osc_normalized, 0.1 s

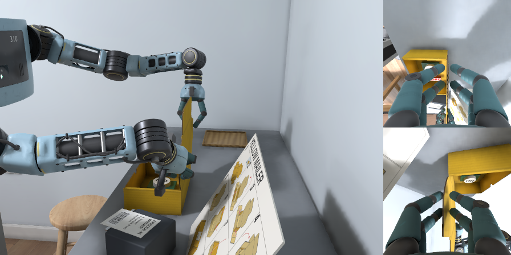R 598 -62 157, 12 79 -60, -99 15 0, 10, tips 19 -14 131, 19 12 131, -19 12 131, -19 -13 131. L 593 248 188, 0 -26 -97, 100 2 -1, 9, tips 19 13 131, 19 -12 131, -19 -12 131, -19 14 131. Base. Camera 723 -844 501, -11 95 -28, 99 12 0

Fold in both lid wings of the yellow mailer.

[0.000, 0.000, 0.000, 0.000, 0.000, 0.000, 0.97, 0.000, 0.008, 0.000, 0.000, -0.009, 0.000, 0.000, -0.009, 0.000, 0.000, 0.008, 0.000, 0.000, 0.000, 0.000, 0.000, 0.000, 0.000, 0.99, 0.000, -0.008, 0.000, 0.000, 0.008, 0.000, 0.000, 0.009, 0.000, 0.000, -0.007, 0.000, 0.000, 0.000, 0.000]
